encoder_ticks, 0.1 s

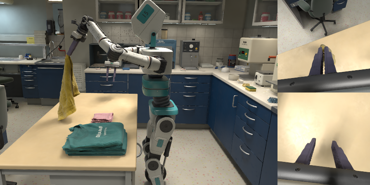R joints 119 78 -117 116 -77 76 -49, 405 -313 1002, 10 24 -97, 99 -8 9, 49. L joints 105 17 -58 61 69 -98 22, 654 122 1281, 53 -16 -83, -29 -96 0, 5. Torso joints 399. Base. Camera 281 1729 1442, -6 -96 -26, -100 6 2
3400,2931,722,3373,1177,2912,1485,49,3243,2246,1386,2737,2837,933,2304,5,399,0,0,2048

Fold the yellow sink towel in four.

3400,2931,722,3373,1178,2912,1485,49,3270,2198,1389,2699,2835,924,2307,7,399,0,0,2048
